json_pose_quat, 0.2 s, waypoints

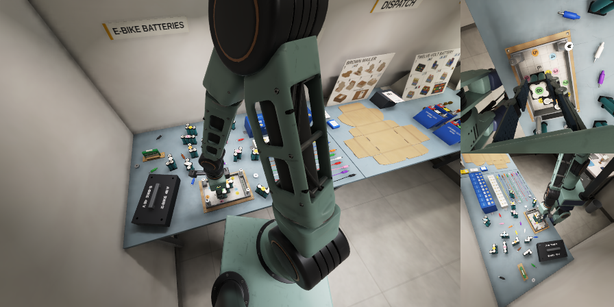R 239 222 79, 0 0 -100, 93 37 0, 39. Base. Camera -9 142 753, 56 6 -83, 10 -99 0
{"arm": {"position": [0.239, 0.222, 0.079], "rotation": [0.002, 0.562, 0.827, 0.000], "gripper": 0.039}, "base": [0.000, 0.000, 0.000]}

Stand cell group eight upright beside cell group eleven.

{"arm": {"rotation": [0.002, 0.562, 0.827, 0.001], "gripper": 0.054}}
